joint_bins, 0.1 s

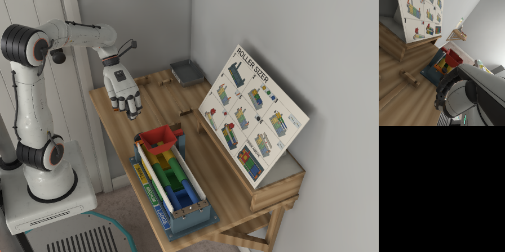R joints -45 4 119 -60 100 107, 402 174 127, 0 -2 -100, 14 -99 2, 19, tips 22 47 176, 34 86 177, 9 88 178, -14 61 79, -31 60 72. Torso joints 454. Base. Camera 135 -995 1232, 28 65 -71, 92 -39 2

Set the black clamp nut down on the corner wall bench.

126 137 129 132 119 139 8 128 128 128 128 128 128 128 128 128 128 128 128 128 128 128 128 128 128 128
